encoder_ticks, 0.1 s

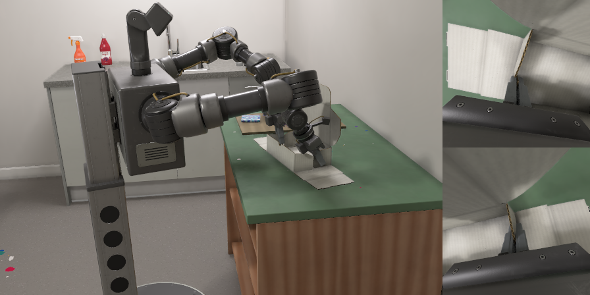R joints 102 19 -111 101 -66 -22 -10, 620 -141 25, 52 1 -86, 1 -100 0, 3. L joints 110 7 -118 92 -63 10 -5, 569 82 38, 17 0 -99, 1 -100 0, 2. Torso joints 644. Base. Camera -154 -1461 652, 28 89 -35, 95 -31 -4
3210,2268,783,3196,1301,1795,1930,3,3302,2133,708,3093,1328,2162,1990,2,644,0,0,2048

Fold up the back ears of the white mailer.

3188,2262,774,3154,1324,1801,1893,5,3288,2130,700,3082,1334,2161,1980,4,642,0,0,2048
